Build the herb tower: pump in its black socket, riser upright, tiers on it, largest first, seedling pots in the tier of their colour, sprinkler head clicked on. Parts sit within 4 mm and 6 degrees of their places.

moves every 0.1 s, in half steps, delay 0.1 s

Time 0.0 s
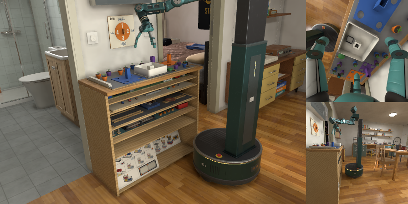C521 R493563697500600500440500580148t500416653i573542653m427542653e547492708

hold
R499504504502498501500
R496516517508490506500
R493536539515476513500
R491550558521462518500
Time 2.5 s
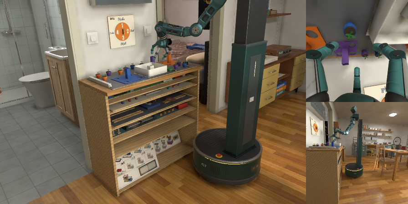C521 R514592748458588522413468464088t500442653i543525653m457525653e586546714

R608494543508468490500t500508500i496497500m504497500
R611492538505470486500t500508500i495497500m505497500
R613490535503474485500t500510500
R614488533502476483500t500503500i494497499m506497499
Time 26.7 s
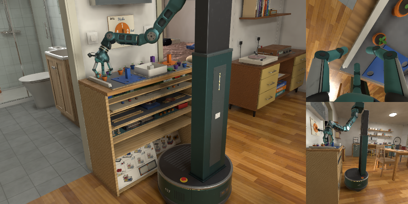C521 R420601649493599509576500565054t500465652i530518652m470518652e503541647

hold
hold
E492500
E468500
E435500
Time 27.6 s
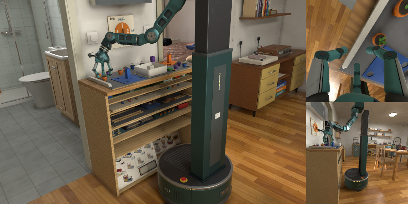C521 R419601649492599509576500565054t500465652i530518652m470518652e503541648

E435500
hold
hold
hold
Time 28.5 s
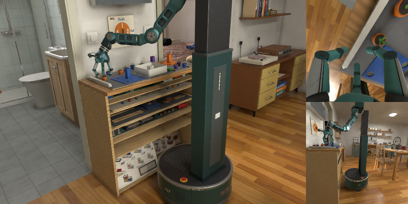C521 R419601649492599509576500565054t500465652i530518652m470518652e503541648

R500538503
R499536502502502501500
R499532502
R502526501
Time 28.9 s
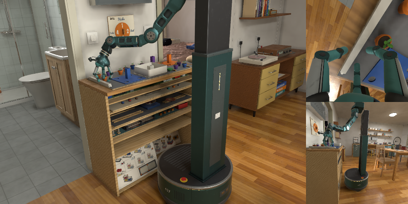C521 R419609649492599510577500564054t500465652i530518652m470518652e502541648

R502518501
R500512500
hold
R500502500
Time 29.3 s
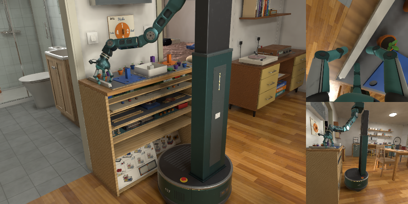C521 R419612650492599510577500564054t500465652i530518652m470518652e501540648

hold
hold
Rt500511500i492495500m508495500
Rt500511504i490494501m510494501
Rt500512502i489494500m511494500
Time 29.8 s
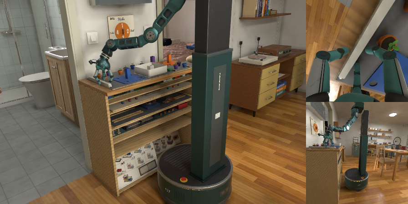C521 R419612650492599510577500564041t500472653i525515653m475515653e501540648

Rt500515500i492495500m508495500
Rt500515497
Rt500520495i495497499m505497499
Rt500523492i493496497m508495497
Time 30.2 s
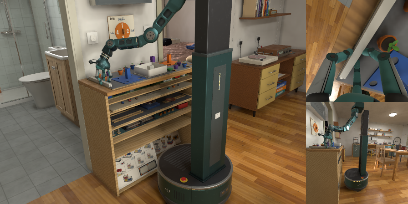C521 R419612650492599510577500564028t500480656i520512654m480512654e501540648

Rt500525489i490494496m511493495
Rt500529485i487493495m514492494
Rt500531482i485491493m517490492
Ri483490491m518490491
hold
R500498500
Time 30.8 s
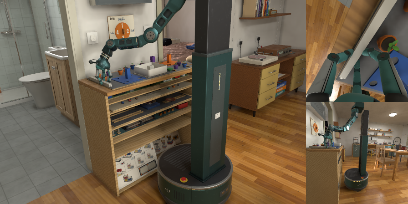C521 R419612650492599510577500564026t500481656i519511653m480511653e502540648

R500486500
R500472500500498500500
R502460501503496503500
R503454505509490505500
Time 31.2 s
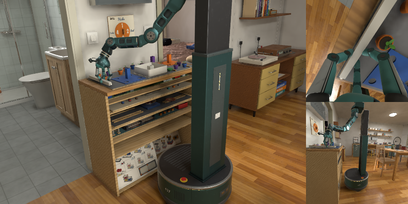C521 R419607650491599510576500565026t500481656i519511653m480511653e503541648

R506450511519480512500
R512450516528468517500
R519452524537460522500
R523452528540456524500
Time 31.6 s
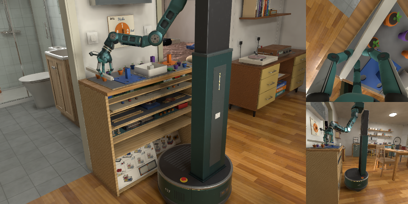C521 R421597653477594525561494579026t500481656i519511653m480511653e511547646

R525452530541456526500
R526454531543456524500
R528454532544458523500
R531454535544458523500
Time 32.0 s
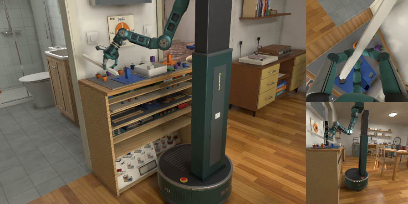C521 R426587660451578539536477590026t500481656i519511653m480511653e524553645

R533454535542460521500
R533456535542460521500
R533456535544460520500
R535454536544462520500
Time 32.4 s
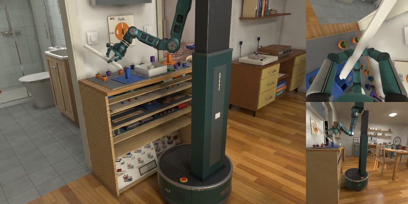C521 R432577667428556542515454587026t500481656i519511653m480511653e538557645

R536454534545464518500
R536454534545466518500
R536454534545466515500
R538454536545468515500
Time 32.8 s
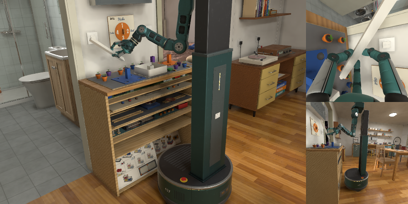C521 R440567674413533536503430571026t500481656i519511653m480511653e548559644

R538454533546468517500
R539454531548470515500
R539454531548472512500
R539454531548472512500
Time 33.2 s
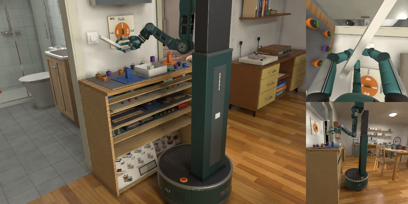C521 R448557681404513523498410544026t500481656i519511653m480511653e553559642

R540454530549472514500
R542454528549472514500
R543454527549474514500
R543452527551474515500
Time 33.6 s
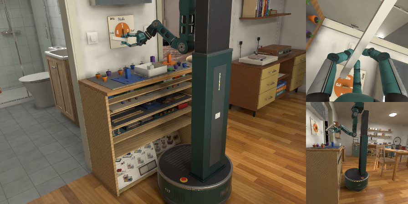C521 R455548686400500507501401515026t500481656i519511653m480511653e554559642

R543454527552474516500
R544452528552476516500
R546452530555478516500
R547452528555478516500
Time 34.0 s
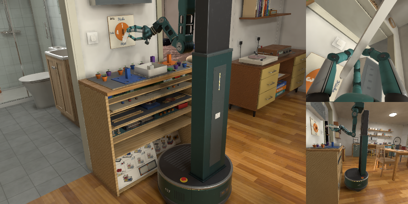C521 R466536692402489485514404475026t500481656i519511653m480511653e552559646

R549452527558476516500
R550452528558476516500
R550454528558478516500
R551454526556478518500
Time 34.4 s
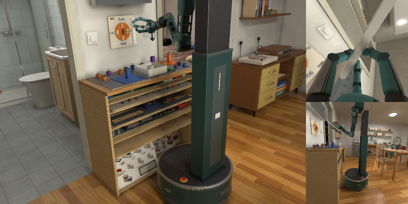C521 R476526697407489464531425442026t500481656i519511653m480511653e550558656

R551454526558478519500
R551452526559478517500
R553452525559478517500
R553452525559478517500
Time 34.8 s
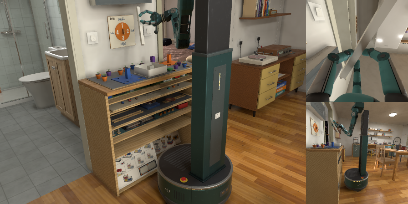C521 R486518701414496449547454425026t500481656i519511653m480511653e551555665

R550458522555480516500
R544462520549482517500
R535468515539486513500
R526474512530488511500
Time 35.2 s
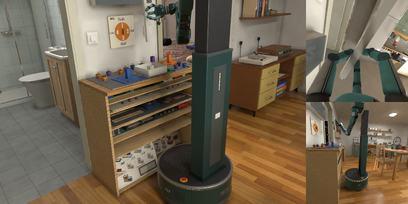C521 R497509706422509438562493422026t500481656i519511653m480511653e554549681

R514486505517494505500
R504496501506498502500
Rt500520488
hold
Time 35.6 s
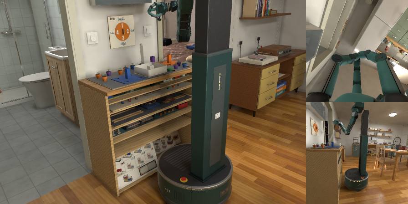C521 R499508707424512436564501423000t500498648i510506649m491505648e554548684

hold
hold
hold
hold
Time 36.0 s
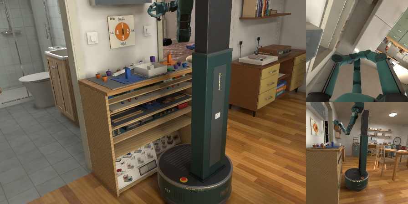C521 R499508707424512436564500423000t500498648i510506649m491505648e554548683

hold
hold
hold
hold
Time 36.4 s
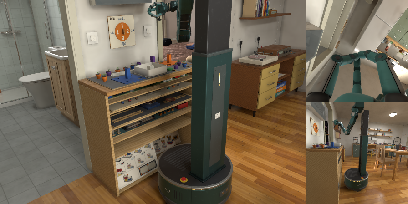C521 R499508707424512436564500423000t500498648i510506649m491505648e554548683

Rt500504498i499500502m500500502
Rt500485502i513507503m487507503
Rt500485502
Rt500484503i512507502m488507502
Rt500480503i513508502m487508502
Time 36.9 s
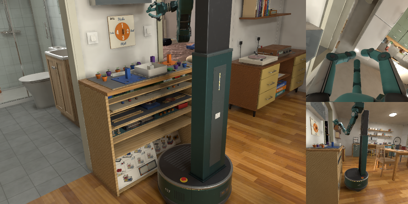C521 R499508707424512436564500423026t500484650i521512652m479512652e554548683

Rt500480502i513508501m486508501
Rt500480501i513508500m487508500
Rt500481500i513508500m487508500
hold
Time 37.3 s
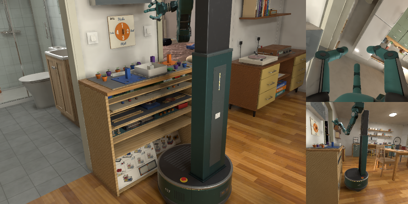C521 R499508707424512436564500423061t500462653i534520653m466520652e554548683

hold
hold
hold
R498508506489504501500
R494516513476510500500
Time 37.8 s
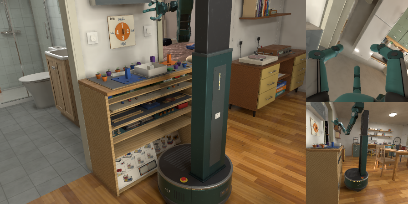C521 R499508707424511436564500423079t500452652i541524653m459524653e554548683

R493524520463516500500
R490530526452520500500
R488538529443524501500
R487544533439526503500
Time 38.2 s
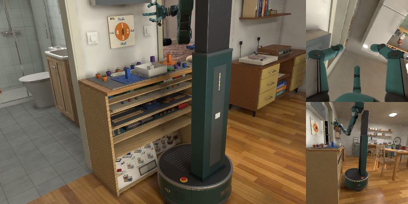C521 R497513711417494445555477420079t500452652i541524653m459524653e554552675

R485546535436526503500
R485546535435526504500
R485546535435526504500
R485546535437526506500
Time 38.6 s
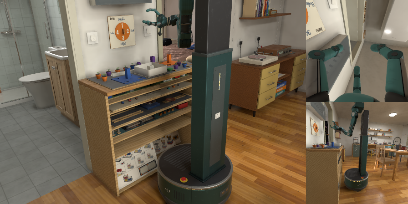C521 R494520718410473466543447427079t500452652i541524653m459524653e554555666

R485546535437526506500
R485548535437526506500
R485548535438524507500
R487548536440524508500
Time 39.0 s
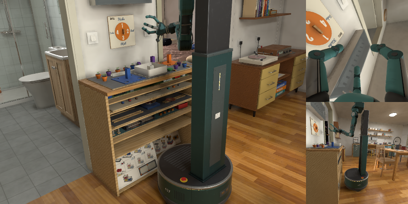C521 R491530727408461498535420451079t500452652i541524653m459524653e554558656

R487548536440524508500
R487548536440526508500
R488548535440526511500
R488548535440524511500
